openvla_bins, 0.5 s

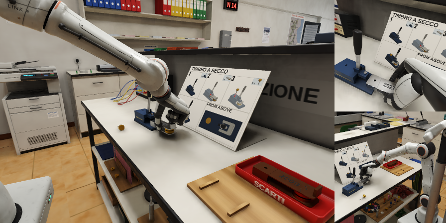R -9 60 788, -22 81 54, 79 -18 59, 15, tips 21 40 176, 22 90 177, 10 64 89, -14 60 80, -31 59 72. Base. Camera 323, -1 -96 -29

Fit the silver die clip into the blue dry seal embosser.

113 121 147 125 131 125 1 128 128 128 128 128 128 128 128 128 128 128 128 128 128 128 128 128 128
